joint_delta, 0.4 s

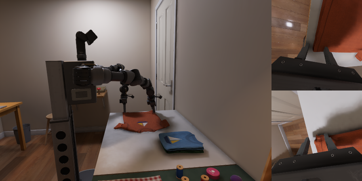R joints 86 -23 -125 37 -45 16 -7, 643 142 26, 24 26 -94, -13 -95 -29, 50. L joints 93 39 -122 128 -49 -11 -19, 376 198 22, -5 -25 -97, -16 -95 25, 50. Torso joints 717. Base. Camera 148 -1148 468, 24 95 -18, 97 -25 -2

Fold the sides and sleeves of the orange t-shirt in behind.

R510499506505494502503500 L518528499505491519483500 B500500500
